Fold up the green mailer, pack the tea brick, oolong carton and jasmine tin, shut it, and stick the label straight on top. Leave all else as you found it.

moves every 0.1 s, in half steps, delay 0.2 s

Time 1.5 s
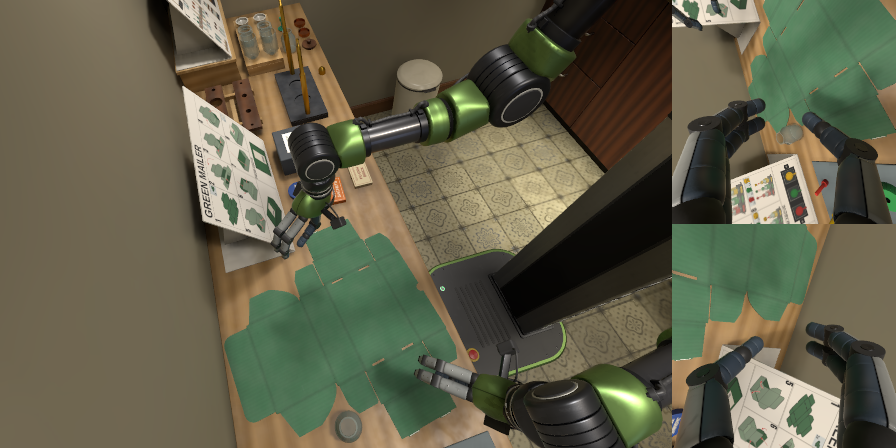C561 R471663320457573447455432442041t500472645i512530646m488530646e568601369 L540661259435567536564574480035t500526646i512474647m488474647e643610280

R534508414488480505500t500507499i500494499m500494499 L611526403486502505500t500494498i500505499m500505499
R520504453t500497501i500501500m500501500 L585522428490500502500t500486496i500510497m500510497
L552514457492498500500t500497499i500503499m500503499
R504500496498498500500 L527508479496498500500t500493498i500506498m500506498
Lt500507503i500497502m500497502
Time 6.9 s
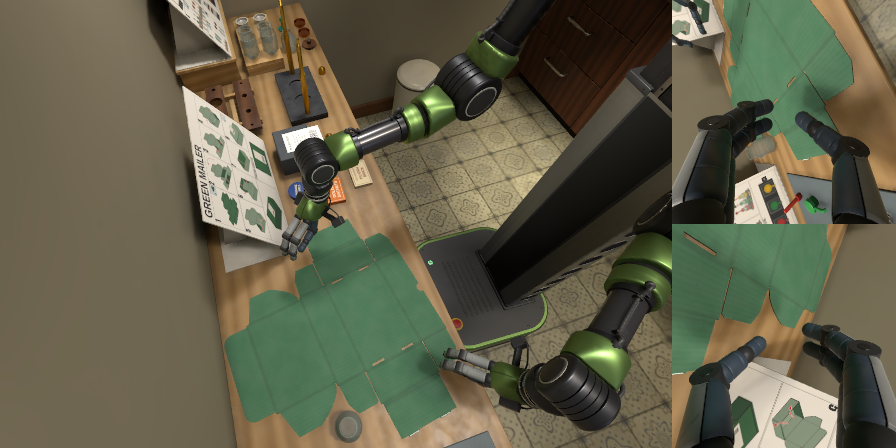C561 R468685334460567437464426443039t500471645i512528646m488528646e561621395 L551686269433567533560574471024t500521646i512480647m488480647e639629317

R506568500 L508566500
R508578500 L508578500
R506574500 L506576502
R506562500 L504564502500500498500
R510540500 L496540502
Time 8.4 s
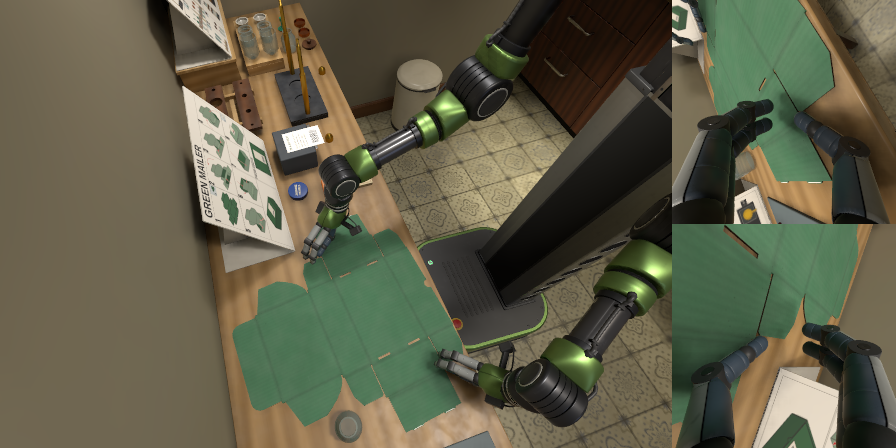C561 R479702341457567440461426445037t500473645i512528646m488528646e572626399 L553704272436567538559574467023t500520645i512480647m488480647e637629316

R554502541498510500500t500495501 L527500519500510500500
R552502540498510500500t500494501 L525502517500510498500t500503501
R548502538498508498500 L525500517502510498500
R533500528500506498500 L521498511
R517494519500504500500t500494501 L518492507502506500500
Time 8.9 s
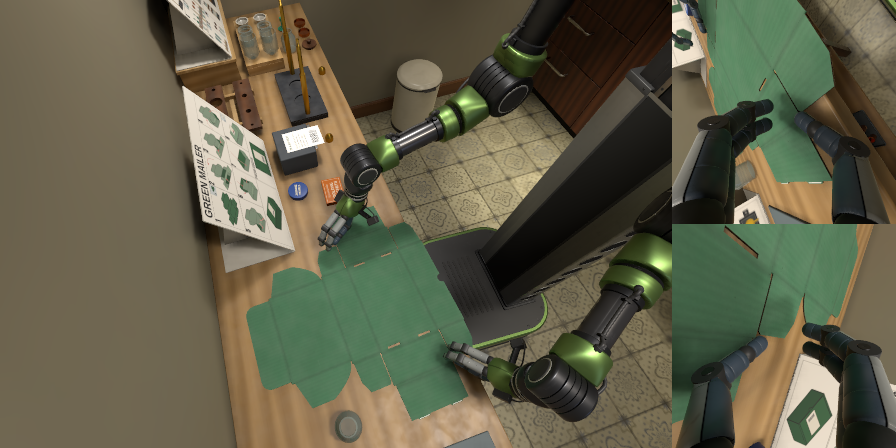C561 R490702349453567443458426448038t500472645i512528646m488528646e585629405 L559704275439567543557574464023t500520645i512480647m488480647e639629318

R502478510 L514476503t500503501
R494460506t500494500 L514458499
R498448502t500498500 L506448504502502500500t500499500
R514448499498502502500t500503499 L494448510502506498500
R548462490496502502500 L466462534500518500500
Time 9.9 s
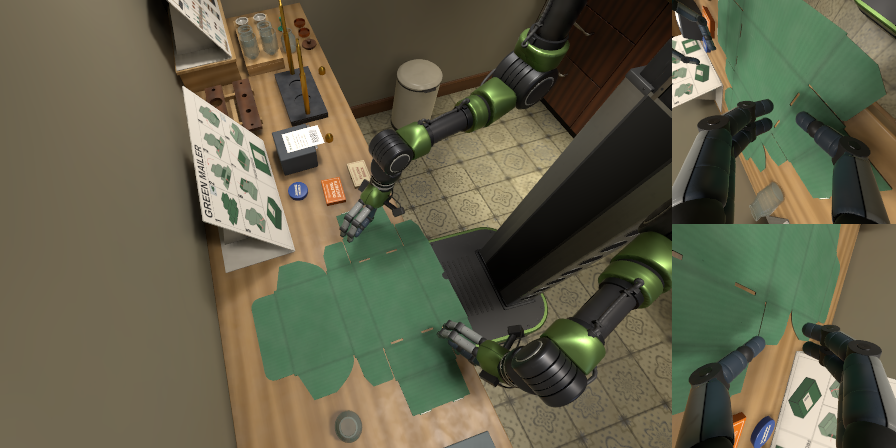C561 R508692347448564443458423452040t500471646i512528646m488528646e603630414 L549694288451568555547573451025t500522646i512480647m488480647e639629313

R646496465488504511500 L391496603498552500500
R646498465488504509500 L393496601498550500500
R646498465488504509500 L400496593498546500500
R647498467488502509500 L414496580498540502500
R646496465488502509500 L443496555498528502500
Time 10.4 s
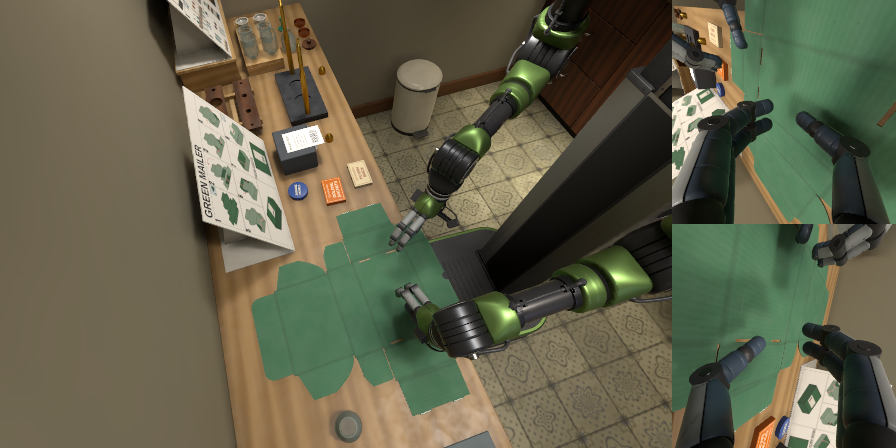C561 R537692339442556441462417460040t500471646i512528646m488528646e614627432 L528694309473569567527572437025t500522646i512480647m488480647e621630303

R641498467488502509500 L469496530
R617498470490502506500 L488498511
R587498480492502504500
R551498488
R526500493
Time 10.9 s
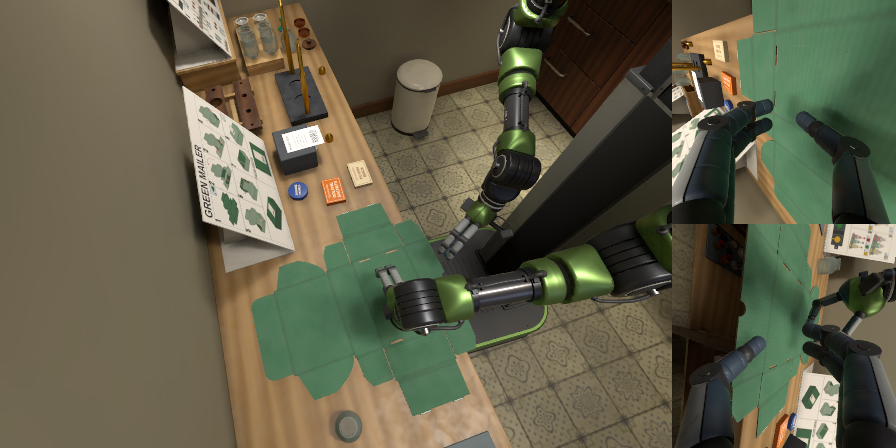C561 R563691333437548439466412466040t500471646i512528646m488528646e603625443 L520693316481569570519572433025t500522646i512480647m488480647e612629302

hold
L502498502
hold
hold
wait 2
R502500500
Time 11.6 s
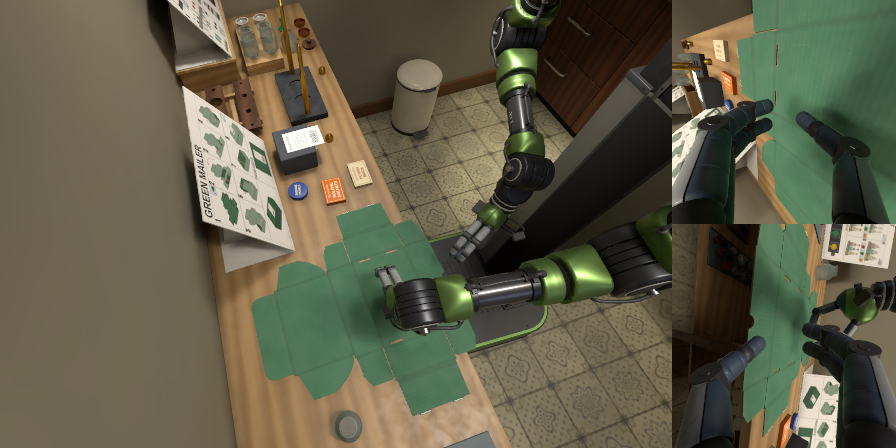C561 R566691332437547438466412467040t500471646i512528646m488528646e601625443 L520693316481569570519572433025t500522646i512480647m488480647e612629302

hold
R502500498
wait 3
R500518502496498506500 L496504504500508502500
R500538502492498510500 L492510510502516502500
R500570504487498513500 L489516517504524502500
R500588502485498513500 L487522519506526502500
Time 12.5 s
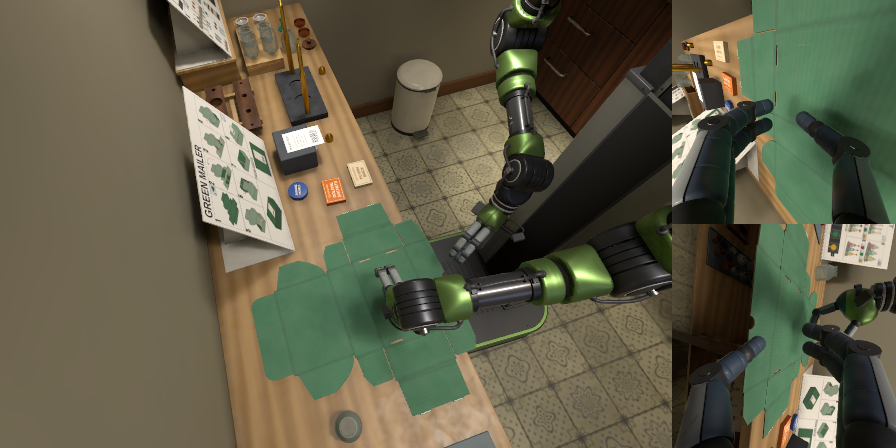C561 R566694332436545437468411468040t500471646i512528646m488528646e601625443 L520694317483569570516572433025t500522646i512480647m488480647e610629302

R502586504488498511500 L489532513504520502500
R500570500490498508500 L496544508
R486542497 L500546502
R467518490 L502542502
R453504486 L502530500
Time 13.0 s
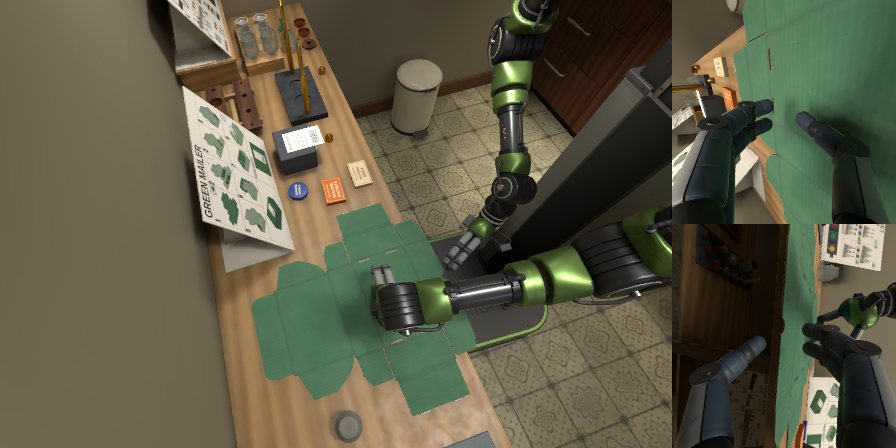C561 R565709332434534433476406476040t500471646i512528646m488528646e600627438 L518701319492567574507574434025t500522646i512480647m488480647e604628302

R449496484 L502522500
R459490486
R476484491 Lt500506502
R490474496 Lt500509503
R496464500 Lt500511503
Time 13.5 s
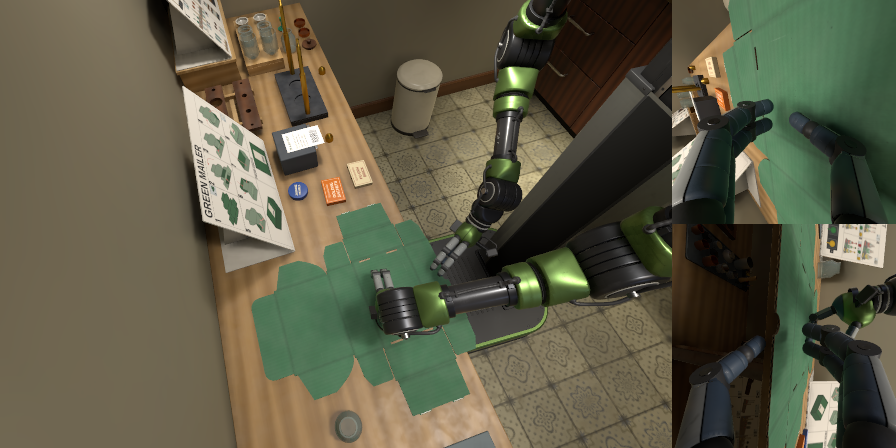C561 R556708329434534433476406476040t500471646i512528646m488528646e604628434 L518705318492567574507574433017t500514643i512480647m488480647e602627301

R498460502502500500500 Lt500513504
R498458500504500498500 Lt500514504
R496458496506500494500 Lt500516504
R492456494508500492500 L504508504t500517505
R484458493508500492500t500504499 Lt500519505
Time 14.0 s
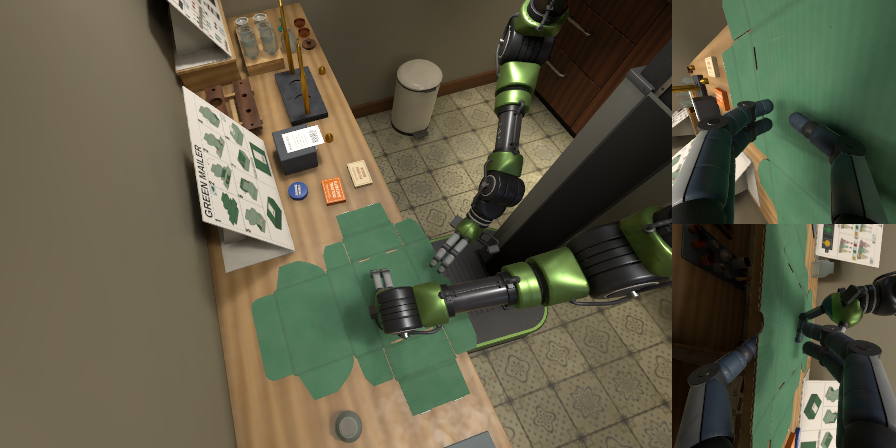C561 R555701329435537434474407474043t500468646i512528646m488528646e605627437 L518704319492567573507574433017t500514643i512480647m488480647e602627301

R477458489508500494500t500506499 Lt500521505
R469462487508500494500t500508499 Lt500522505
R465466486506500496500t500509499 Lt500524506
R467476488504500496500t500510498 L506514504502500498500t500525506
R475484489t500510498 Lt500526505
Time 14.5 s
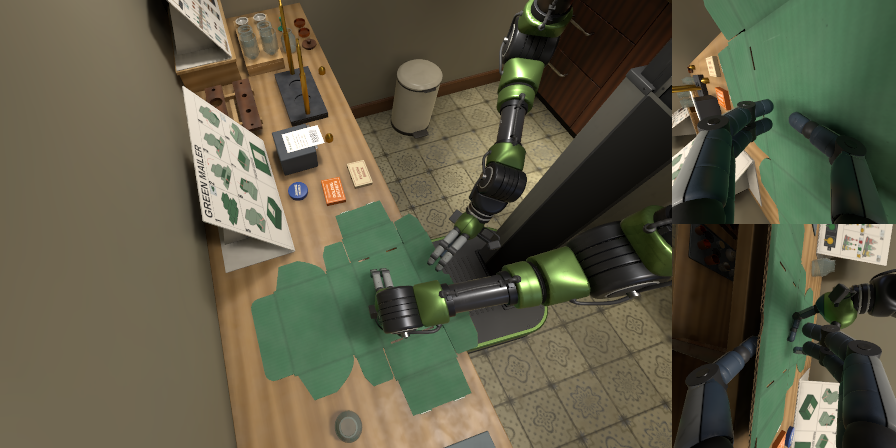C561 R552693328437544436469410469044t500467646i512528646m488528646e607627436 L517704319491567573507574433018t500515643i512480647m488480647e602627301

Rt500510498 Lt500527505
Lt500528505
Rt500509499 Lt500529505
Rt500509499 Lt500530505
Lt500530504
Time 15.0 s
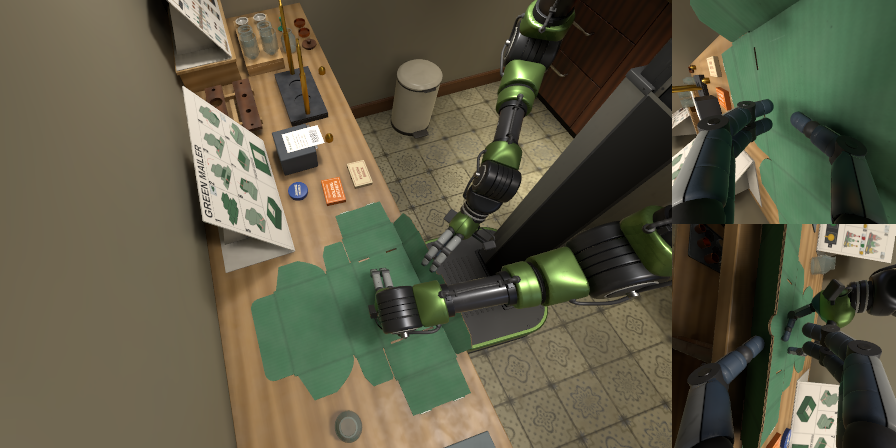C561 R549692327438546437468411468041t500470645i512528646m488528646e607627434 L517704319492567574507574433019t500516644i512480647m488480647e602627301

Rt500509498 Lt500531504
Lt500531504
Lt500531503
Lt500532503
R492496494502498502500 Lt500532503
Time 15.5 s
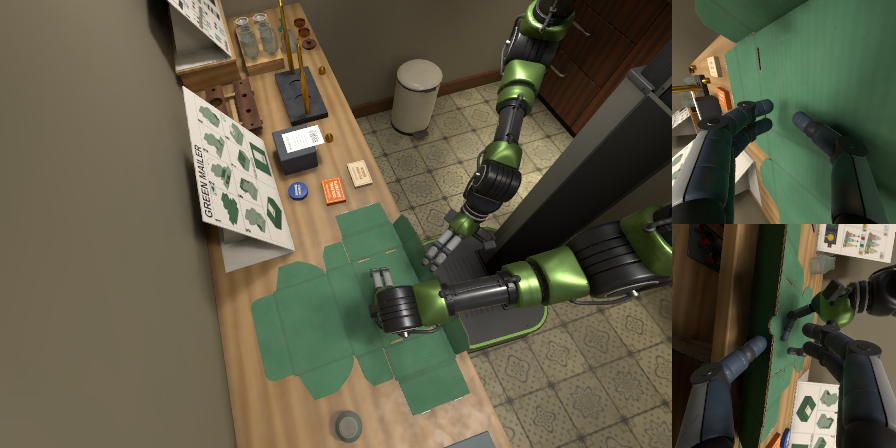C561 R549692327438546437468411468039t500472645i512528646m488528646e607628434 L517704319491567574507574433021t500518645i512480647m488480647e602627301

R484494491506492504500t500506499 Lt500532503
R471492483510482510500 Lt500533503
R457490476515470515500t500505499 L506518500
R447496473519460521500
R443504471519454525500t500504499 Lt500533503
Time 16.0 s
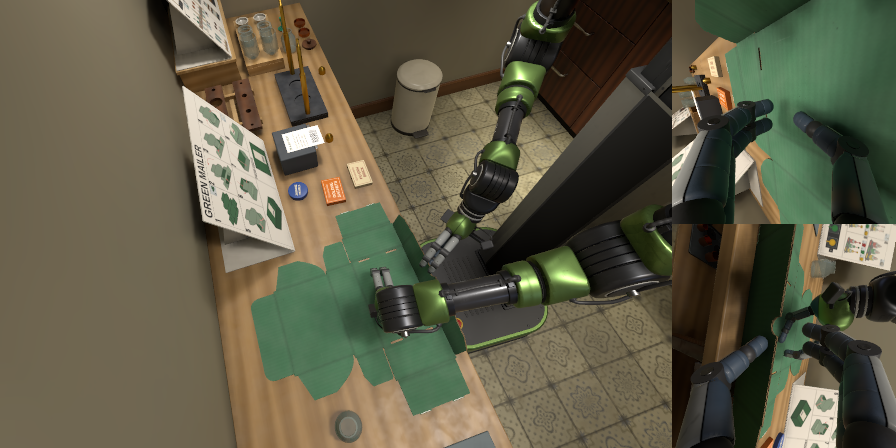C561 R546691325441547434474412461038t500473645i512528646m488528646e608628431 L517703319491567574507574433022t500519645i512480647m488480647e602627301

R445518475517456527500 Lt500534502
R449528476511462525500t500502500
R457538482509472520500t500500501
R463540486t500497501 Lt500534503
R471538489t500495501
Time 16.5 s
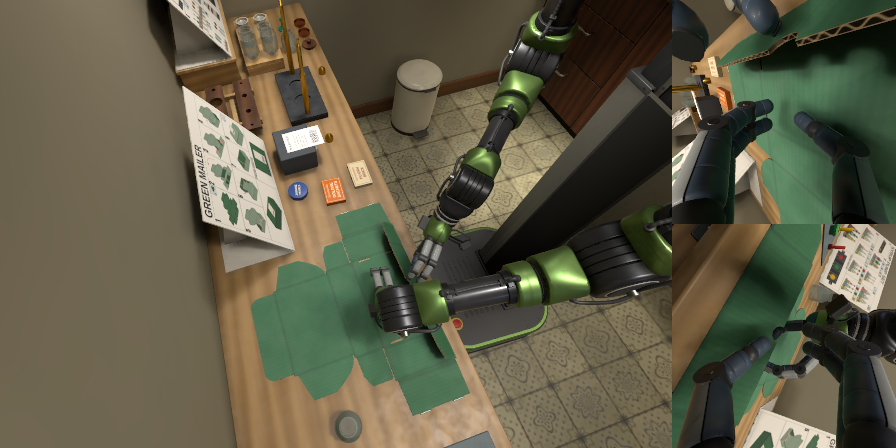C561 R536694320454545423502414448033t500478644i512528646m488528646e606630423 L517703319491567574507574433023t500520645i512480647m488480647e602627301

R477530489t500490503
R488512493t500484505
R504490498500500500500t500480506
R524472507498498494500t500476506
R547462518493496488500t500476505
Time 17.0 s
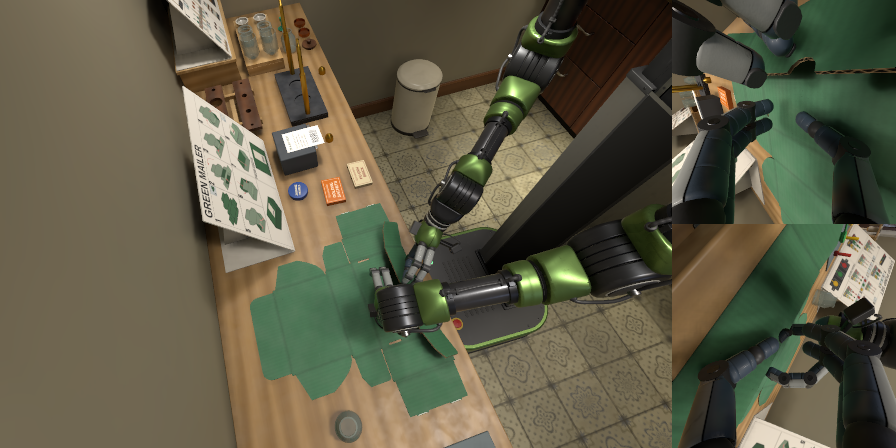C561 R535696320456545423505415447027t500483642i512528646m488528646e605630421 L517703319491567574506574433025t500522646i512480647m488480647e602627301

R564470535489492481500t500479503 Lt500532502
R570484549485488475500t500486502
R556502571485480473500t500493501
R529514595483474475500t500501500
R499516612483470481500t500511499
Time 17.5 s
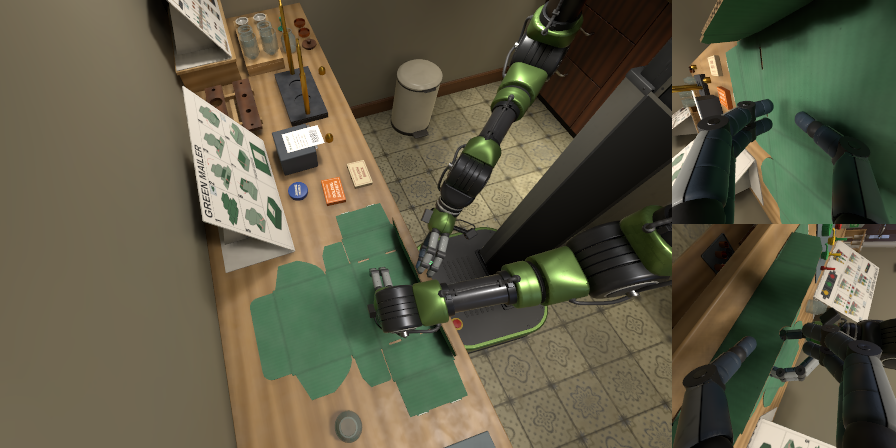C561 R546691327467545417497412453053t500457647i512528646m488528646e613627431 L517703319491567574506574433024t500521645i512480647m488480647e602627301

R478516619481468487500t500512498
R468512618482464491500t500509498
R461510614480458495500t500505499
R457510598480456499500
R449512567482458499500
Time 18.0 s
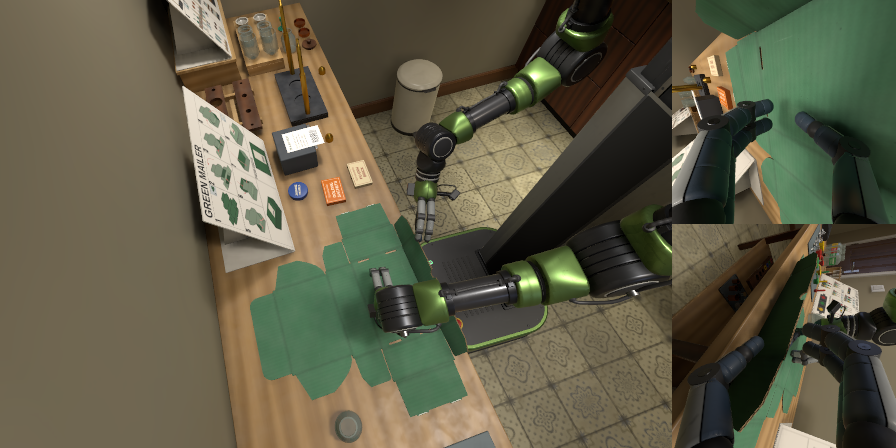C561 R544694351492536407497407464041t500470645i512528646m488528646e624627419 L517703319491567574506574433024t500521645i512480647m488480647e602627301

R441510531486462501500
R430506495490466498500
R424498466494470498500
R429494443498478500500
R446492426500484500500
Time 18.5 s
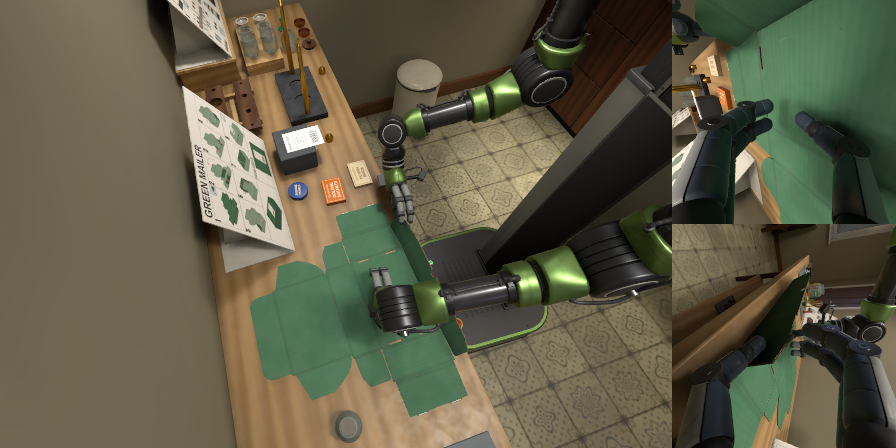C561 R532696357517526405504403475040t500471645i512528646m488528646e602630412 L517703319491567574506574433024t500521645i512480647m488480647e602627301

R472494413
R496496412
R518498419500498500500
R527500435500498500500
R524500459
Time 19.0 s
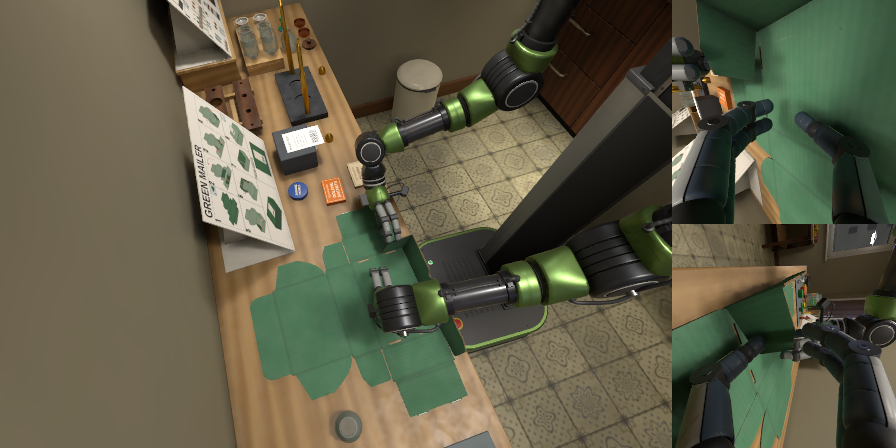C561 R526694341524526406506403475040t500471645i512528646m488528646e591630409 L517703319491567574507574433024t500521645i512480647m488480647e602627301

R508500492502498502500
R486498533506498502500
R475496567510498504500t500499500
R480492593518502505500
R493492598522504505500
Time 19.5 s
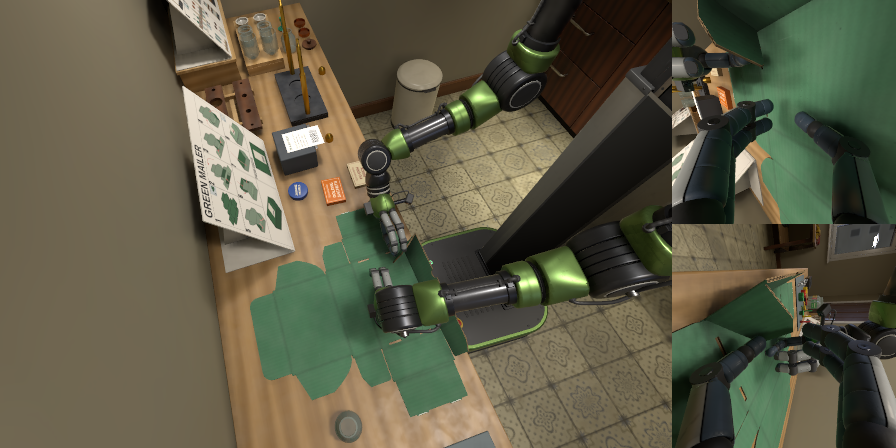C561 R527694341525528408508404473040t500471645i512528646m488528646e591630410 L517703319491567574506574433024t500521645i512480647m488480647e602627301

R504494580522504505500
R507496552
R505498524508502502500t500501500
hold
hold
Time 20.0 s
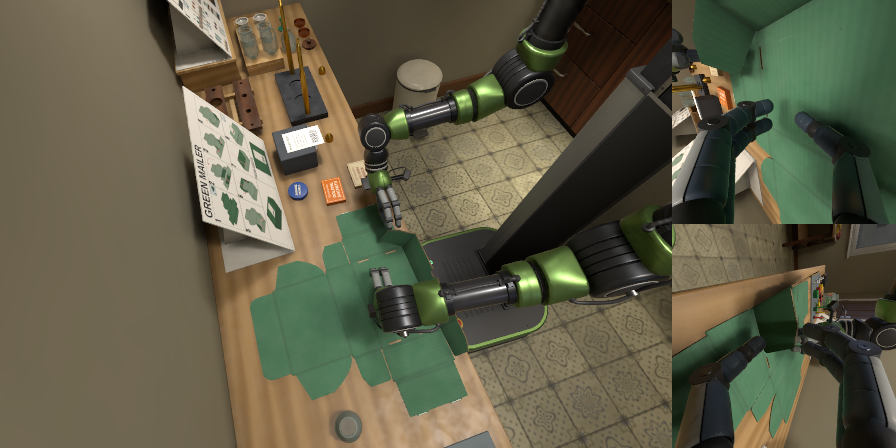C561 R527693356522540411510408461040t500470645i512528646m488528646e597631411 L517703319491567574506574433024t500521645i512480647m488480647e602627301

R500500500
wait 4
R498502498
hold
hold
hold
R485500511508498502500
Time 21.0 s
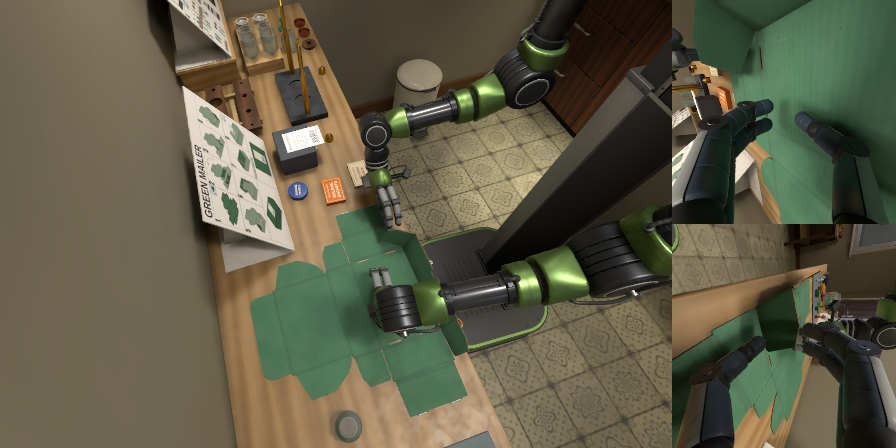C561 R527693356522540411510409461040t500471645i512528646m488528646e598631411 L517703319491567574506574433024t500521645i512480647m488480647e602627301

R465502526514498503500
R436506549526498507500
R415510566537498510500
R404512577543496512500
R404514577543496512500
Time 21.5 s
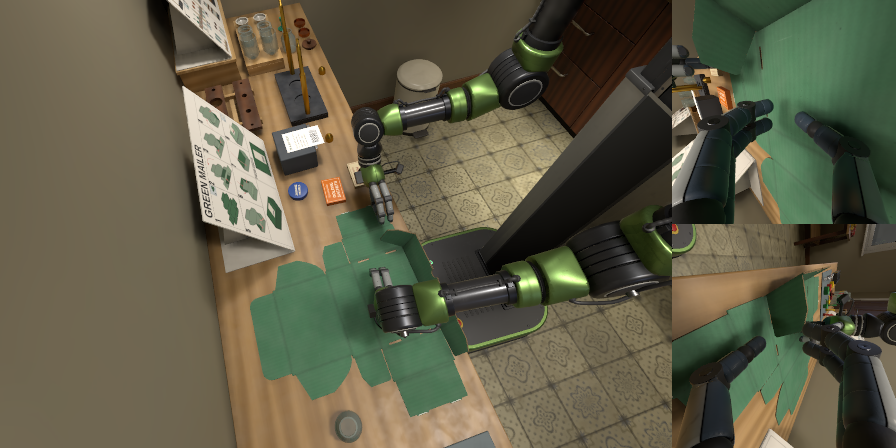C561 R518694363521551417513414450040t500471645i512528646m488528646e591630411 L517703319491567574506574433024t500521645i512480647m488480647e602627301

R423524562534498508500
R446536541524498507500
R473538515514500503500
R490532496
R503520482504500502500
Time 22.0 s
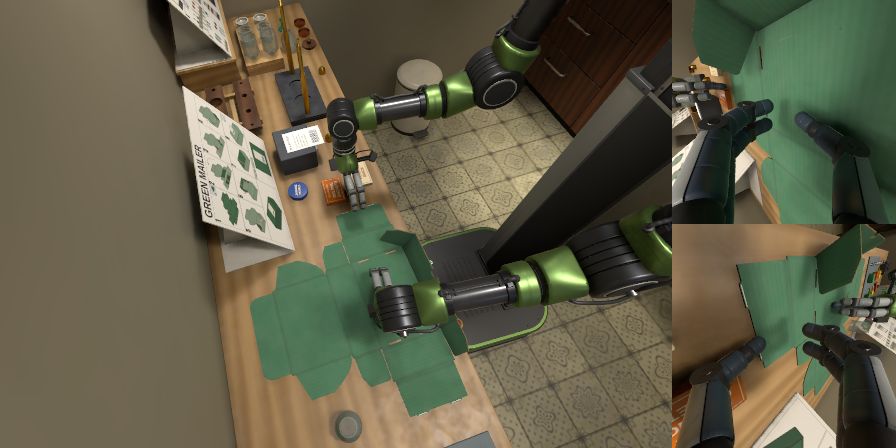C561 R503700375520569431519428433040t500471645i512528646m488528646e579628410 L517703319491567574507574433024t500521645i512480647m488480647e602627301

R509512474
R511504471t500499500
R509502474
R509502478
R507500482t500500501
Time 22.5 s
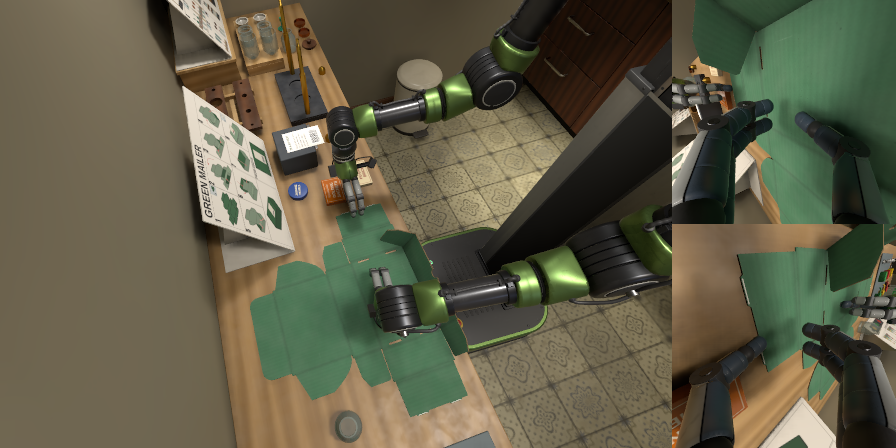C561 R504702372519571432520430431041t500470645i512528646m488528646e579628409 L517703319491567573506574433024t500521645i512480647m488480647e602627301

R507494482
R507484482t500503501
R507474482
R507466480t500508500
R509460476t500512499
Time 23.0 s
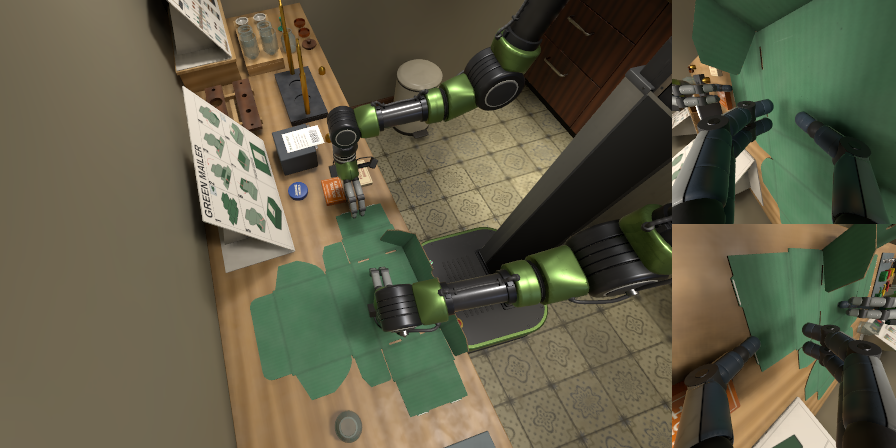C561 R504700371518572433520431431048t500462647i512528646m488528646e581629409 L517703319491567573507574433024t500521645i512480647m488480647e602627301

R511460469t500514498 Lt500532503
R514460461t500516498
R516462455t500518497 Lt500531503
R514464457t500503499
R510466463t500496500
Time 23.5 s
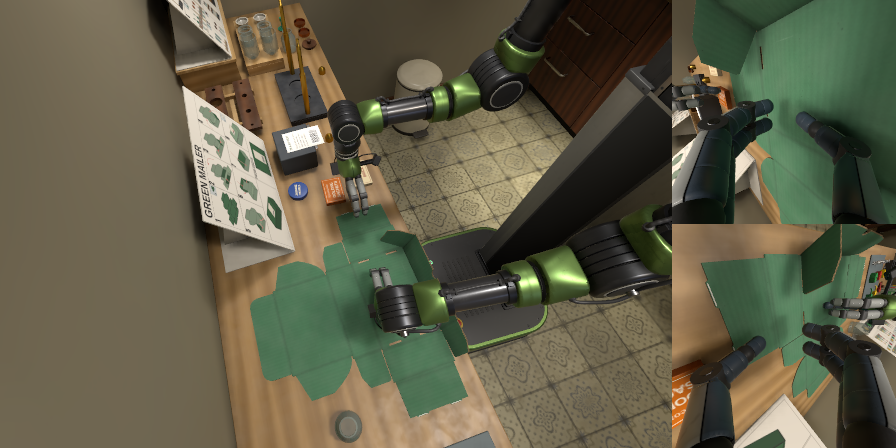C561 R506692365519571433520430431035t500476645i512528646m488528646e583629408 L517703319491567573507574433025t500522645i512480647m488480647e602627301

R499478486498502498500t500494501
R483488511498506498500 Lt500531503
R455500512498516500500
R432510499498526500500
R427514480498530500500
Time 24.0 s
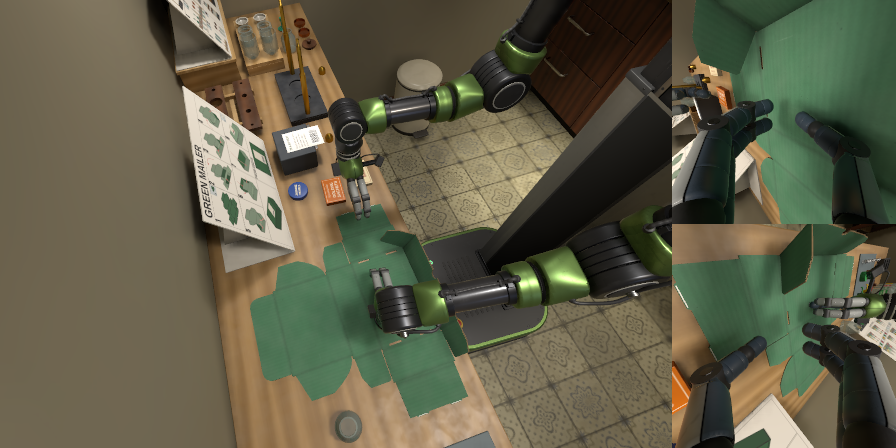C561 R505687363517570431517429432039t500472645i512528646m488528646e582629408 L517703319491567573507574433024t500521645i512480647m488480647e602627301

R437512471498530498500 Lt500530503
R461508476
hold
R494502496
R498500500500502502500
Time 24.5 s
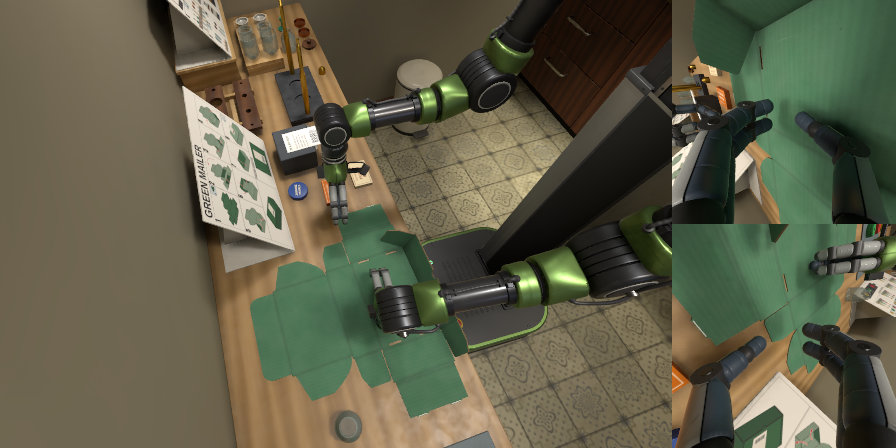C561 R493689359506569428505428431039t500471645i512528646m488528646e574627406 L517703319491567573507574433024t500521645i512480647m488480647e602627301

hold
R500500500
R504504508500496500500
R515512525500490500500
R528524551502482500500
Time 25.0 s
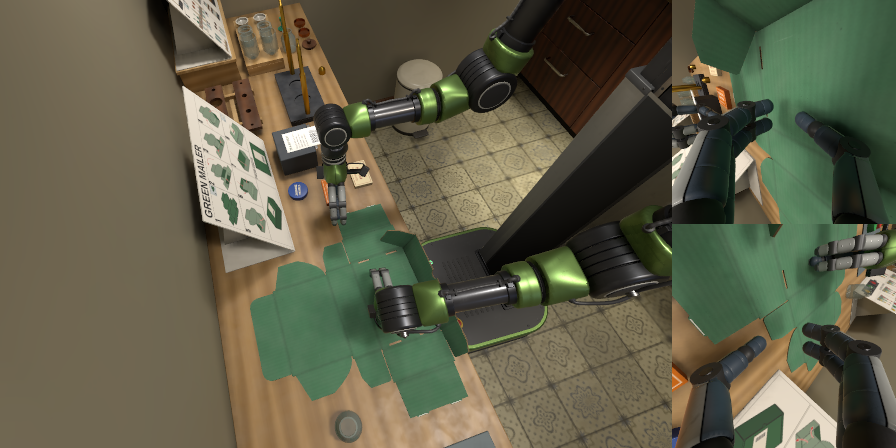C561 R493690359505569428505428431039t500471645i512528646m488528646e574627406 L517703319491567573507574433024t500521645i512480647m488480647e602627301

R544536578502472500500
R548546584504470500500
R543554568502474500500 Lt500530503
R530552541502484500500
R519544513
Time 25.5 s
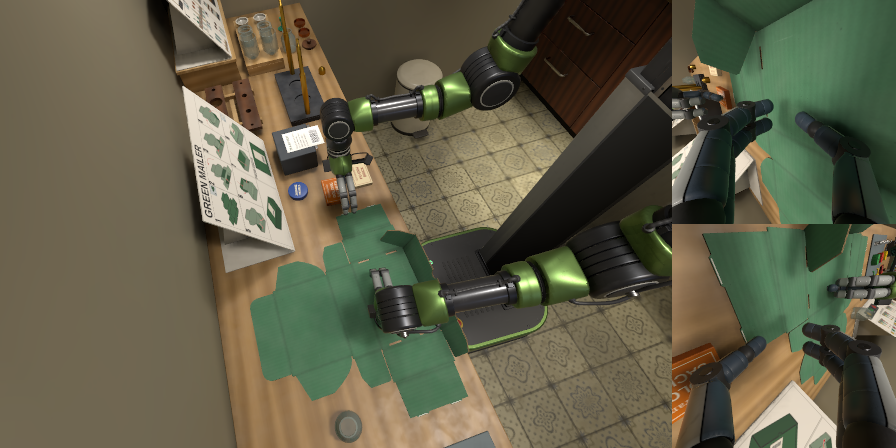C561 R501697373517570431517429432039t500471645i512528646m488528646e578628409 L517703319491567573507574433024t500521645i512480647m488480647e602627301

R510530494
R509516478
R509508472
R511504469t500498500
R509502476 Lt500529503
